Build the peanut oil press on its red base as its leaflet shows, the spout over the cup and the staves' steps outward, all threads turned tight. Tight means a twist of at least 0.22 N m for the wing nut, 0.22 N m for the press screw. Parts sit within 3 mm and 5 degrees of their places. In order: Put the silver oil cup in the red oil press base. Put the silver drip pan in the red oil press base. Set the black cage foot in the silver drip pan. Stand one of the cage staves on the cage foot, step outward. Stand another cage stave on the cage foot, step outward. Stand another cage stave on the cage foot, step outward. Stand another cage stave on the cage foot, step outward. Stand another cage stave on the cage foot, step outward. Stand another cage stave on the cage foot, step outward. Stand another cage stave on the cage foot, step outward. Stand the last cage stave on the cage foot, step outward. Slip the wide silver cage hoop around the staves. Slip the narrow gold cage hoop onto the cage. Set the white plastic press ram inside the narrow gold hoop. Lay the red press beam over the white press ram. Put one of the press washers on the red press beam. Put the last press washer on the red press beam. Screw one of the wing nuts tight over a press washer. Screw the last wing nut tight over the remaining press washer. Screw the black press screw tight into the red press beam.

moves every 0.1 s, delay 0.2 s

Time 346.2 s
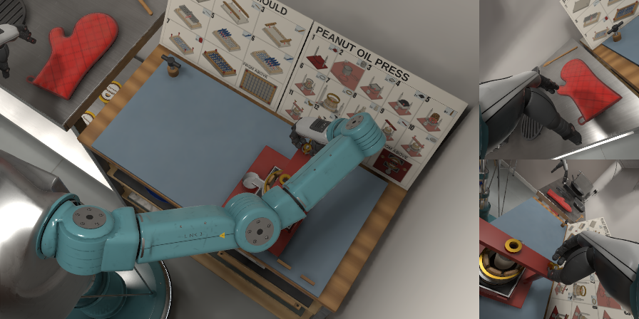C568 R536792375500600500429500571021t515528625i524565625m507564625e502754316 L353801445500600500458500409096t515512623i521394624m504394625e287786389

R499499501501536500500e497508458
R499499502501536500500
R499500502501534500500
R499500501501529501500
R500500501501523501500t502502499
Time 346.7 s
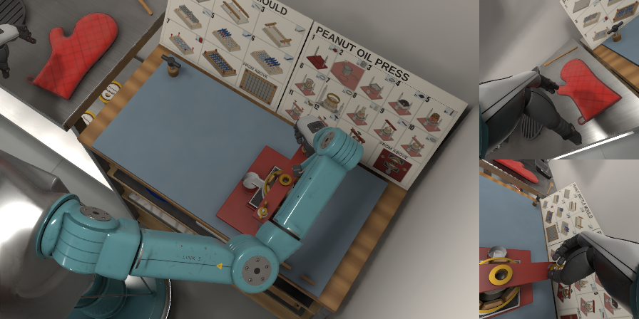C568 R536792376501600499492501600023t514527625i524565625m507565625e501758295 L353801445500600500458500409096t515512623i521394624m504394625e287786389

R500500502501521500500
R500500501500520500500t503503499
R500500501500520500500m499499500
R500500501500520500500i500501500
R500500501500520500500t503506499i500499500m499497499
